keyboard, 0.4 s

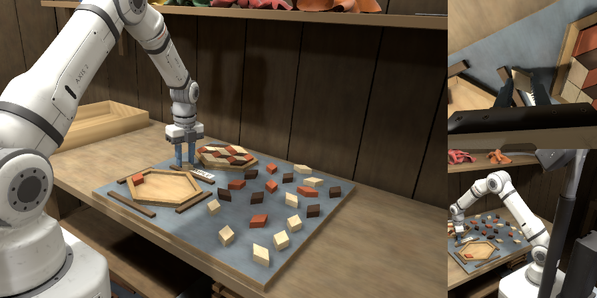R -105 450 1008, 0 100 1, 83 -1 56, 32. Base. Camera 495, 2 37 93, 100 -4 0

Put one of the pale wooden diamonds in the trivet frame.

> a1 r5 s1 x31
